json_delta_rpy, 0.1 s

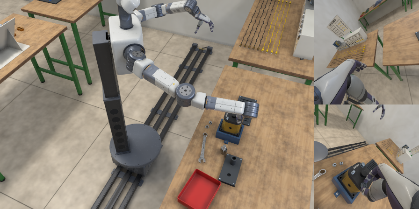R 583 -529 183, 0 0 -100, 26 96 0, 4, tips 16 33 124, 17 60 125, 6 45 63, -10 43 56, -22 42 51. L 590 205 298, 0 0 -100, -100 0 0, 96, tips 15 12 123, 21 -106 124, 4 -106 125, -13 -107 122, -28 -104 102. Base. Camera 9 -1438 1372, 9 68 -73, 99 -17 -3

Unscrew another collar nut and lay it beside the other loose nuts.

{"right": {"rotation": {"roll": 0.2, "pitch": -0.1, "yaw": -2.6}, "grip": 0.00, "thumb": {"thumb_x": 0.0, "thumb_y": -3.5, "thumb_z": 1.0}, "index": {"index_x": -0.9, "index_y": 5.1, "index_z": 2.2}}}
